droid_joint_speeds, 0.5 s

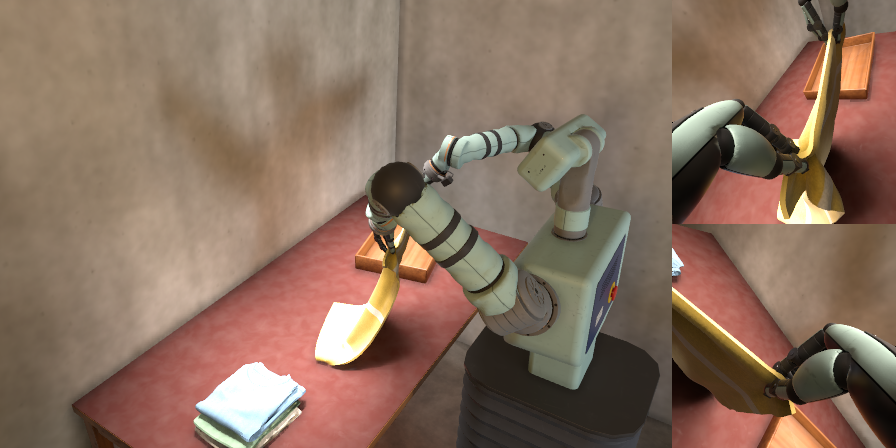R joints 84 76 -64 122 96 -76 76, 463 -168 363, 1 8 -100, 95 31 3, 0, tips 13 32 106, 19 41 105, 4 42 106. L joints 141 52 -131 120 -79 17 -127, 414 30 362, -16 -22 -96, -86 50 3, 0, tips 16 -29 106, 18 -43 106, 4 -36 102. Torso joints 327. Base. Camera -215 1124 1151, 51 -70 -50, -82 -57 -2

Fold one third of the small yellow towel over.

[-0.03, -0.01, -0.02, 0.03, -0.04, 0.01, 0.02, 1.00, 0.000, 0.000, 0.000, 0.000, 0.000, 0.000, 0.000, 0.000, 0.000, 0.02, -0.06, -0.06, 0.05, -0.20, -0.04, 0.27, 1.00, 0.000, 0.000, 0.000, 0.000, 0.000, 0.000, 0.000, 0.000, 0.000, 0.000, 0.000, 0.000, 0.000]
